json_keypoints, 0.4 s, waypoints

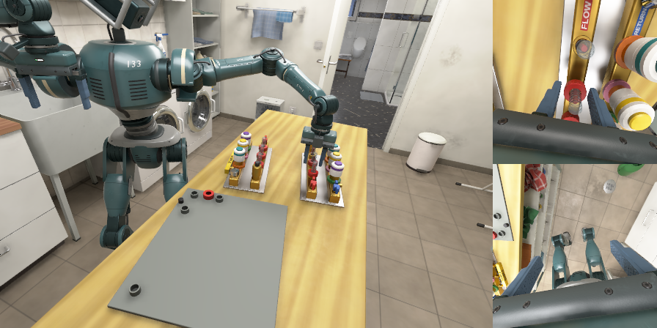R 347 -63 1152, 0 0 -100, 0 -100 0, 110. L 247 672 924, 0 0 -100, 38 93 0, 43. Base. Camera 1007 332 1383, -84 11 -52, 9 99 6
{"right": {"points": [346.9, -63.0, 1271.7, 347.0, 2.1, 1151.7, 346.9, -127.9, 1151.6]}, "left": {"points": [247.4, 672.0, 1044.1, 259.0, 701.5, 924.1, 235.0, 642.8, 924.1]}, "base": [0.0, 0.0, 0.000]}

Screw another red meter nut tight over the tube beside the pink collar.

{"right": {"points": [346.8, -62.9, 1271.9, 346.9, 2.2, 1151.9, 346.9, -127.8, 1151.8]}, "left": {"points": [247.0, 672.4, 1044.2, 250.9, 683.5, 924.2, 242.3, 661.8, 924.2]}, "base": [0.2, -0.1, 0.000]}
